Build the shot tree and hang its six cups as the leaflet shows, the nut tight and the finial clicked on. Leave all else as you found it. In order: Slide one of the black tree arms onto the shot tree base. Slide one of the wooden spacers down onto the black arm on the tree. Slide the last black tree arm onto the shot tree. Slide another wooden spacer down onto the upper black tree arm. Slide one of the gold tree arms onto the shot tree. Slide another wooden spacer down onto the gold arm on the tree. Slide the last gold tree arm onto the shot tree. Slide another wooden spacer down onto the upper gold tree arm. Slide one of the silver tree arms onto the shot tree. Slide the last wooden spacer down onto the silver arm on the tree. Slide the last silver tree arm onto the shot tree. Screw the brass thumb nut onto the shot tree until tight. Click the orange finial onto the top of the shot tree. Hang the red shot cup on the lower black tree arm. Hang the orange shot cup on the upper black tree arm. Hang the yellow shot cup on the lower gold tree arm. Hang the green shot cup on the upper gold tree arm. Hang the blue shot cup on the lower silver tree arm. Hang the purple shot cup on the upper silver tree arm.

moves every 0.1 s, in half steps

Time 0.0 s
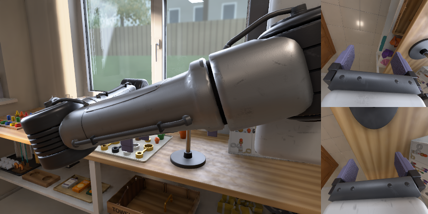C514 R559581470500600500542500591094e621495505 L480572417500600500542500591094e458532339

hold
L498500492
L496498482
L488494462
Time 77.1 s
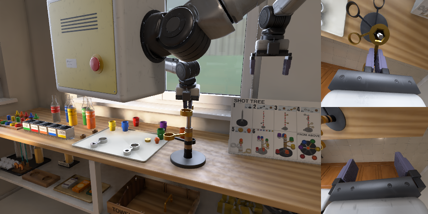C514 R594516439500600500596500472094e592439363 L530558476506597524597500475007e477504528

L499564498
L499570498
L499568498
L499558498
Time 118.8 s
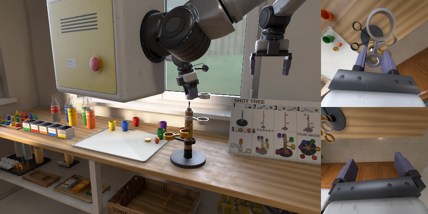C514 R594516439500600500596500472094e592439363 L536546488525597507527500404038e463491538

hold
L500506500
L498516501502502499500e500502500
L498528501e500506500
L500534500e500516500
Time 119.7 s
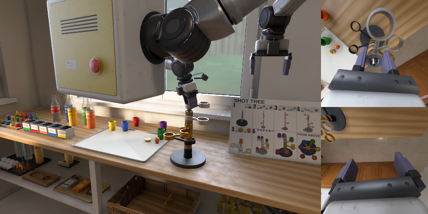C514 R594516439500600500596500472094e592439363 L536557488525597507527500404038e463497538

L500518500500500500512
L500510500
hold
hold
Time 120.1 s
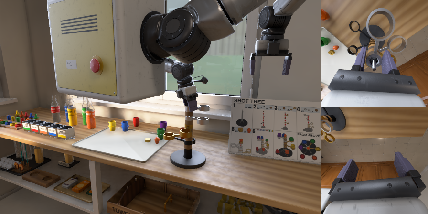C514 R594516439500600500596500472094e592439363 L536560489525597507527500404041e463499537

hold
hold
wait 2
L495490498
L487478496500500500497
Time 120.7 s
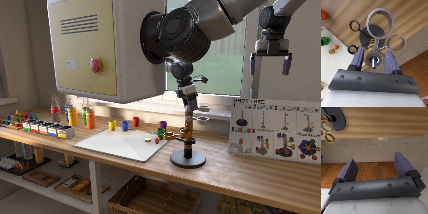C514 R594516439500600500596500472094e592439363 L535558488525597507526500404050e463499538

L465470493499496503500
L441470489499488503500
L426488495498482505500
L422512505496478506500
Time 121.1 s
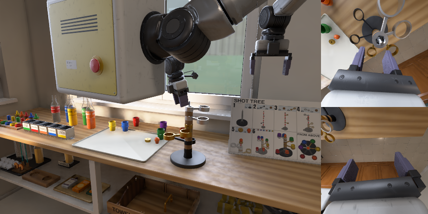C514 R594516439500600500596500472094e592439363 L524554487523597508534500406047e458496541

L423540529496474509500e438520520
L426560553496470509500e425528520
L435574571496470509500e416532520
L443580578496470509500
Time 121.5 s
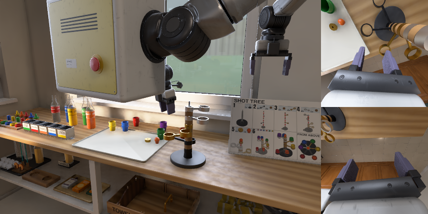C514 R594516439500600500596500472094e592439363 L509565497515598509552500415047e442502545

L447580582495470507500
L449580581495470507500
L449580581495470507500
L452580582495470507500e443524497
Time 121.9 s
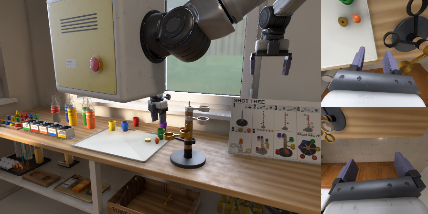C514 R594516439500600500596500472094e592439363 L497585516507600507572500430047e426510546

L451580585494470505500e449518496
L452578584494472505500
L452580582494472505500
L453578577493472504500
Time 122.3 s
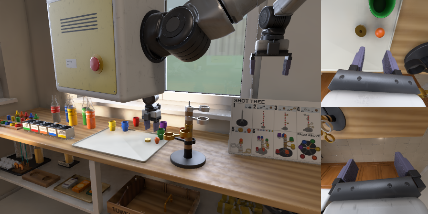C514 R594516439500600500596500472094e592439363 L487602534501600503585500447047e417515545

L461570566495476503500
L471562550496482502500
L484548530498490501500
L491532513500494500500
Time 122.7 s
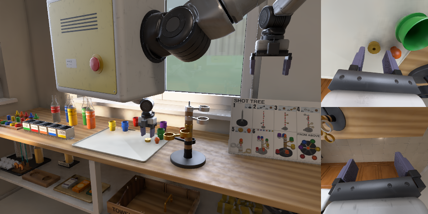C514 R594516439500600500596500472094e592439363 L481614543500600500590500457047e414521542

L497514504500498500500
L501504502
hold
hold
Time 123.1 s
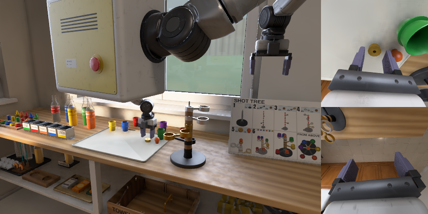C514 R594516439500600500596500472094e592439363 L481615544500600500591500458047e414522542

L501510497
L502522499
L502528499e514510497
L500526500500500500483
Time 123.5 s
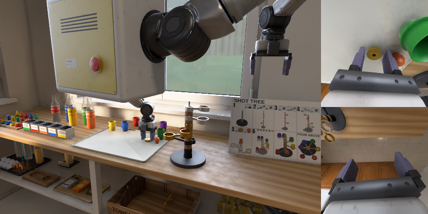C514 R594516439500600500596500472094e592439363 L481619543500600500591500458047e416524541

L501516502
L500510500
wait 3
L500502500500500500494
hold
hold
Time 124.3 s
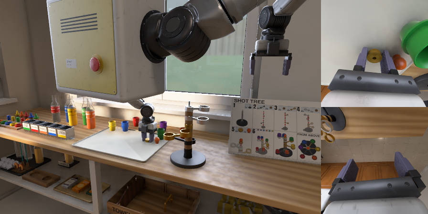C514 R594516439500600500596500472094e592439363 L482621544500600500591500458035e417525541

L500490500
L500472500
L500442500
L503414501
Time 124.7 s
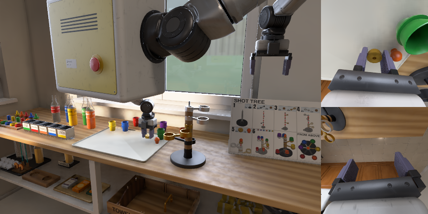C514 R594516439500600500596500472094e592439363 L482613543500600500591500458035e415522542

L509390500500498500500e478440518
L522378496500496500500e491436518
L543384488500492500500e514446515
L564398480498488501500
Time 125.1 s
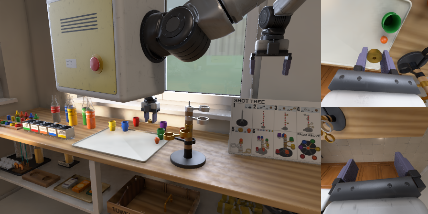C514 R594516439500600500596500472094e592439363 L486591542500600500592500461035e413509546

L584416467498484501500
L596428455500480500500
L598434440500478500500e588480501
L591434432500478500500e588478497
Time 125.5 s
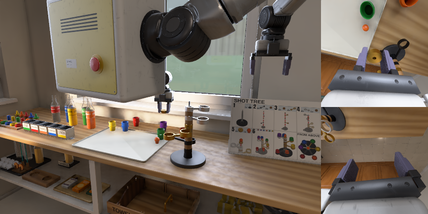C514 R594516439500600500596500472094e592439363 L505575533500600500596500474035e428505547

L583432425500480500500e588474492
L576432420500480500500
L572432415500478500500
L567432411500478500500
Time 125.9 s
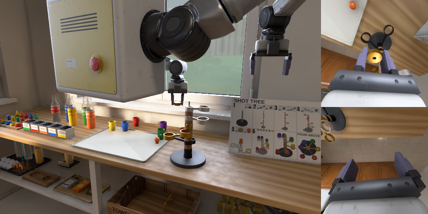C514 R594516439500600500596500472094e592439363 L523559514500600500600500491035e446500544

L556434403500480500500
L544438400500480500500e572470475
L531448409500482500500
L520462423500486500500
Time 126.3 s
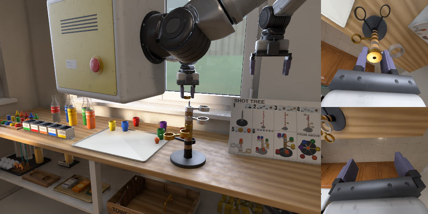C514 R594516439500600500596500472094e592439363 L532547494500600500600500505035e462494539

L513482446499490498500
L507498470497494499500
hold
L501502497
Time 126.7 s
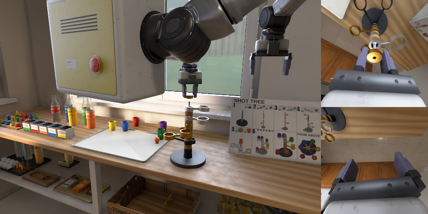C514 R594516439500600500596500472094e592439363 L533546488500600499600500509035e467494536

hold
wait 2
L500502500
L500506500
L500510500
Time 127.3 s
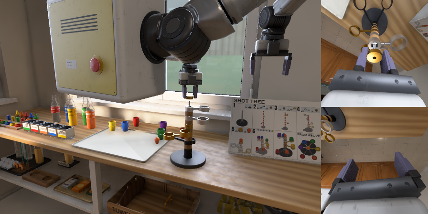C514 R594516439500600500596500472094e592439363 L533547488500600499600500509035e467494536

L500512500
L500512500
L500510500
L500510500
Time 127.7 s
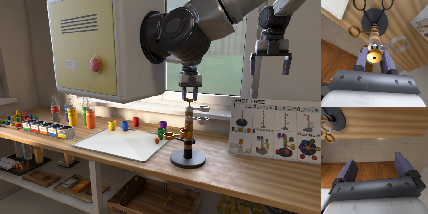C514 R594516439500600500596500472094e592439363 L533549488500600499600500509035e467496536

L500510500
L500510500
L500510500
L500512500
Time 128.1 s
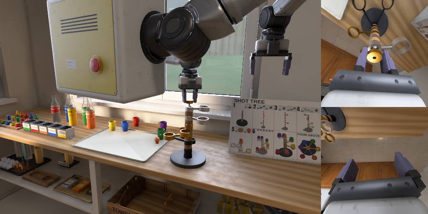C514 R594516439500600500596500472094e592439363 L533551488500600499600500509035e467497536

L500512500
L500512500
L502510499
L502508499
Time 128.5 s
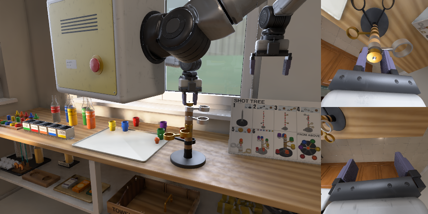C514 R594516439500600500596500472094e592439363 L533554488500600499600500509035e467499535

L500508500
hold
hold
L501502502502524499500
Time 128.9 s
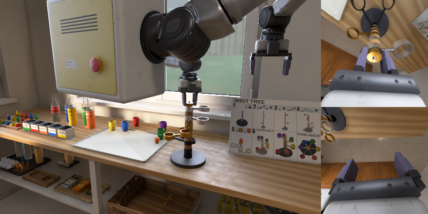C514 R594516439500600500596500472094e592439363 L533555488500600499600500507035e467499535

L501502502502552499500e505490497
L501502502500584500500
L503502501500608500500
L503502501499618498500e501486502
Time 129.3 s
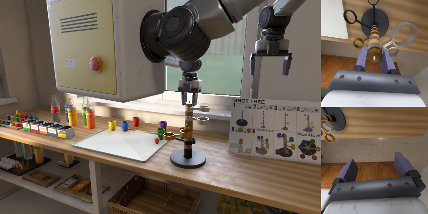C514 R594516439500600500596500472094e592439363 L533555488500600500584500446035e468498535

L503502501499622498500
L501502502500622500500
L503502501500622500500
L503502501499622498500e504488498
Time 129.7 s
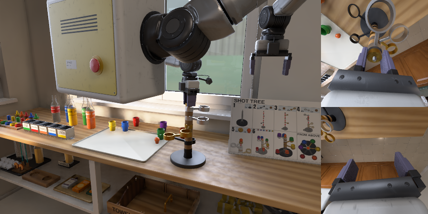C514 R594516439500600500596500472094e592439363 L533555488499600500511500401035e468495535

L503502501499622498500
L503502501499622498500
L501502502499622498500e502494499
L501502502499622498500
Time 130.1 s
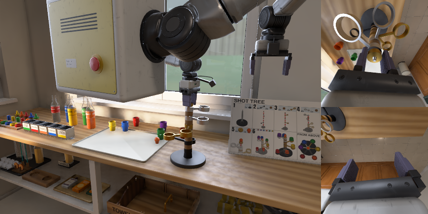C514 R594516439500600500596500472094e592439363 L533555488500600500439500421035e468493535

L501502502499622498500
L503502501499622498500e504492498
L503502501500622500500
L501502502500622500500
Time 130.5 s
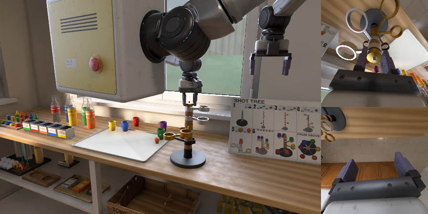C514 R594517439500600500596500472094e592439363 L533555488500600500400500497035e469491535

L501502502499622498500e502490499
L501502502499622498500
L503502501499622498500
L503502501499622498500
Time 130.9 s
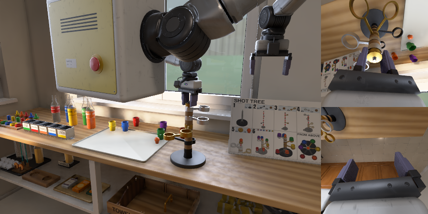C514 R594516439500600500596500472094e592439363 L533555488499600500443500582035e469490535

L503502501499622498500e502496499
L503502501499620498500
L503502501499618498510e502492499
L500502500499598498500
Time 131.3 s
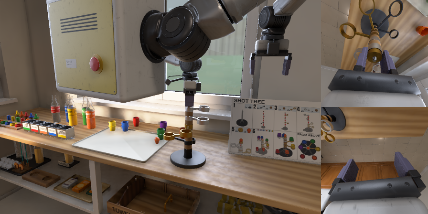C514 R594516439500600500596500472094e592439363 L533555488499600500524500597035e469489535

L500502500499570498500
L501502502499538498500
hold
L500500500500504500500
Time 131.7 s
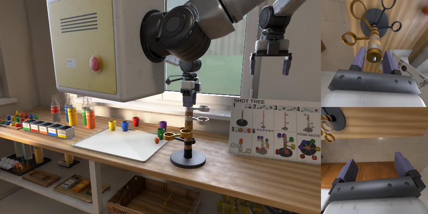C514 R594516439500600500596500472094e592439363 L533555488500600500547500588045e469489535

hold
hold
hold
L500500500500476500500
L500500500500448500500
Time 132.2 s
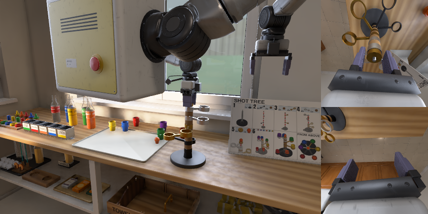C514 R594516439500600500596500472094e592439363 L533555488500600500542500591045e469489535

L500500500500420500500
L500500500500400500500e502498499
L500500500501388502500
L500500500501386502500
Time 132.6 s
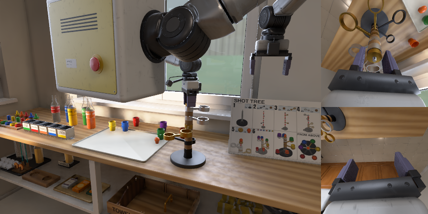C514 R594516439500600500596500472094e592439363 L533555488500600500475500597045e469489535

L500502500500388500500
L500500500500386500500
L500500500500386500500e500500500
L500500500500386500500
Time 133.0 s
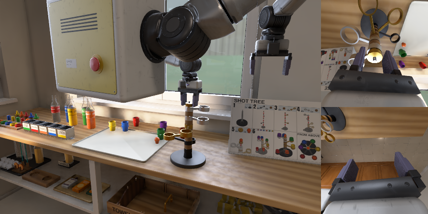C514 R594516439500600500596500472094e592439363 L533555488500600499417500556045e469491535

L500500500501388502500
L500500500501386502500
L500500500500386500500
L500500500500386500500e498504501
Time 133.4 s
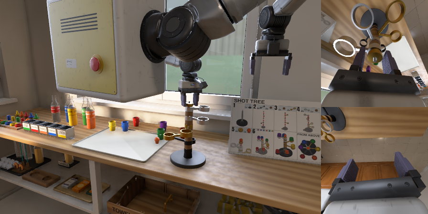C514 R594516439500600500596500472094e592439363 L533555488500600500406500466045e468493535

L500500500500388500500
L500500500501386502500
L500500500501386502500e500504500
L500500500500386500500
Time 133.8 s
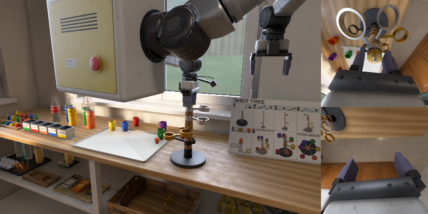C514 R594516439500600500596500472094e592439363 L533555488500600500461500408045e468494535

L500500500500388500500
L500500500500386500500
L500500500500386500500e498506501
L500500500500386500500
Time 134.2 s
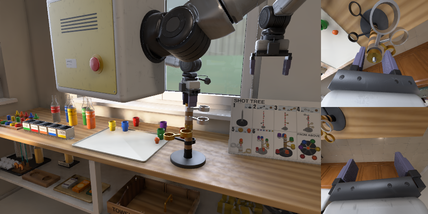C514 R594516439500600500596500472094e592439363 L533555488500600500542500409045e468496535

L500500500500388500500
L500500500500388500500
L500500500501386502500e501512497
L500500500500386500500
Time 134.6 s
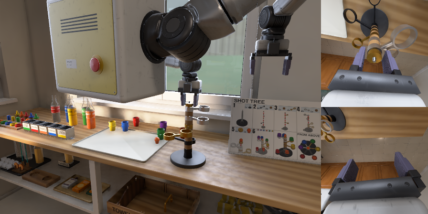C514 R594516439500600500596500472094e592439363 L533555488500600500591500460045e467498535

L502500499500386500500e496506502
L498502501500390500473
L500500500500410500500
L500500500500434500500
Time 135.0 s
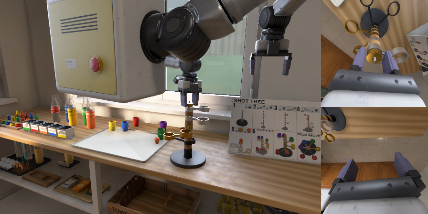C514 R594516439500600500596500472094e592439363 L533555488500600500590500544045e467500535

L500500500500464500500
L500500500500488500500
hold
hold
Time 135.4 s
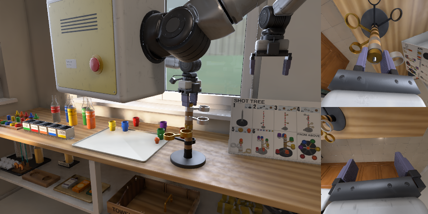C514 R594516439500600500596500472094e592439363 L533555488500600500581500558035e467501535

hold
hold
L502500499500524500500
L502500499500550500500
L502500499500580500500e501484502
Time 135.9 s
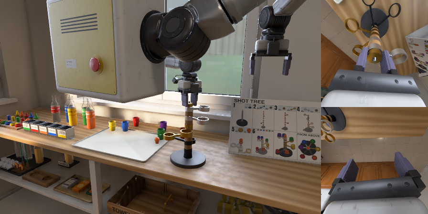C514 R594516439500600500596500472094e592439363 L533555488500600500593500537035e467501535

L502500499500602500500
L502500499500612500500
L502500499500612500500
L502500499499614498500e501484502
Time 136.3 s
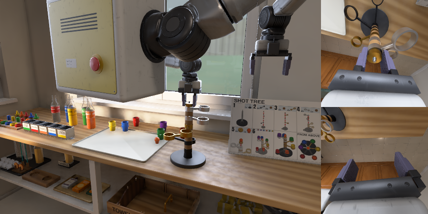C514 R594516439500600500596500472094e592439363 L533555488500600500591500458035e468498535

L502500499499614498500
L502500499500614500500
L502500499500614500500
L500500500499614498500e502490499
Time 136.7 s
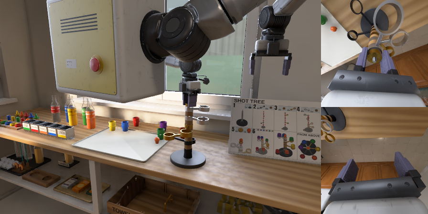C514 R594516439500600500596500472094e592439363 L533555488500600500531500405035e468496535

L500500500497614499500
L500500500498614501500
L500500500498614501500e504492498
L500500500498614501500
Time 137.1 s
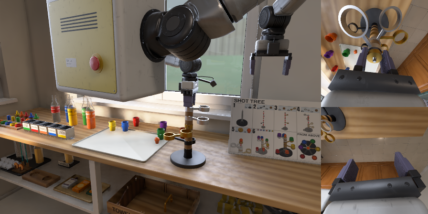C514 R594516439500600500596500472094e592438363 L533555488500600500450500414035e468494535

L500500500498614501500
L501500502498614501500e504492498
L501500502498612501500
L501500502498612501500
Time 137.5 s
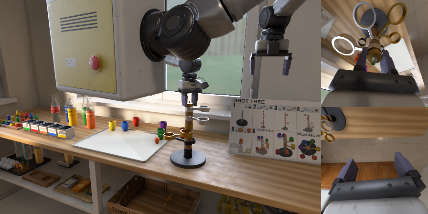C514 R594516439500600500596500472094e592438363 L533556488500600500402500478035e469492535

L501500502500614500500e504494498
L501500502500614500500
L501500502500614500500
L503500501500614500500e504490498
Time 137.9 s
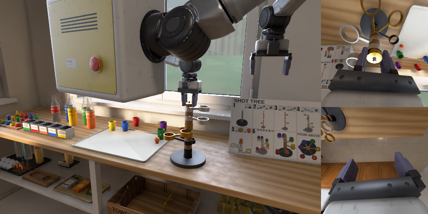C514 R594516439500600500596500472094e592439363 L533556488500600500419500558035e469491535

L503500501500614500500
L503500501500612500500
L503500501500614500500
L503500501500614500500e504492498
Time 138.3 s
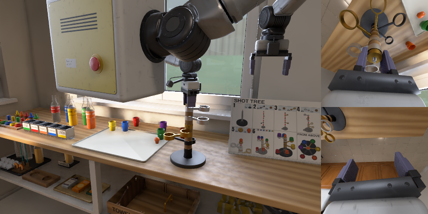C514 R594516439500600500596500472094e592439363 L533556488500600500477500597035e469490535

L503500501500610500510
L503500501500592500500
L503500501500566500500
L503500501498536501500
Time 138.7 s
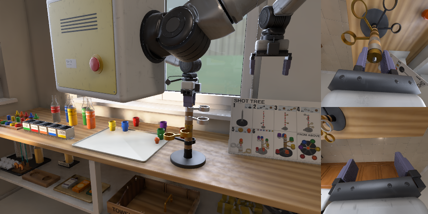C514 R594516439500600500596500472094e592439363 L533556488500600500545500589039e469489535

hold
L499500498500502500500
hold
hold
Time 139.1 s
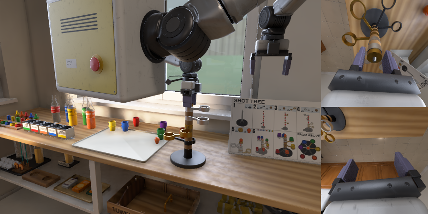C514 R594516439500600500596500472094e592439363 L533556488500600500547500588045e469489535

hold
L500500500500476500500
L500500500500450500500e502496499
L500500500500420500500
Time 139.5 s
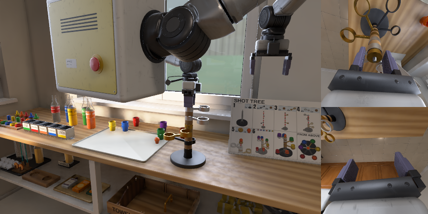C514 R594516439500600500596500472094e592439363 L533556488500600500531500595045e469489535

L500500500500400500500
L500500500500390500500
L500500500500386500500e500502500
L500500500500386500500
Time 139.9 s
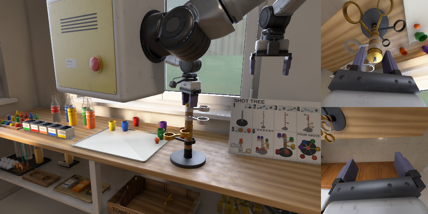C514 R594516439500600500596500472094e592439363 L533556488500600500447500585045e469490535

L500500500500386500500
L500502500501386502500
L500500500501386502500e500504500
L500500500500386500500
